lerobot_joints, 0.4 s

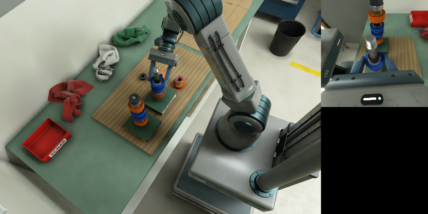R joints -1 31 -37 119 52 86 19, 423 -43 978, -5 77 -63, 100 7 0, 56. Torso joints 509. Base. Camera 142 404 1693, 26 -42 -87, -89 -44 -6
{"j1.pos": -0.6, "j2.pos": 30.9, "j3.pos": -37.3, "j4.pos": 119.0, "j5.pos": 52.1, "j6.pos": 86.2, "j7.pos": 18.6, "grip.pos": 51, "t1.pos": 508.7, "forward.pos": 0.0, "left.pos": 0.0, "turn_left.pos": 0.0}

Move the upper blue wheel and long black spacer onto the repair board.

{"j1.pos": -3.5, "j2.pos": 24.9, "j3.pos": -40.4, "j4.pos": 117.1, "j5.pos": 49.3, "j6.pos": 90.3, "j7.pos": 24.9, "grip.pos": 42, "t1.pos": 508.8, "forward.pos": 0.0, "left.pos": 0.0, "turn_left.pos": 0.0}
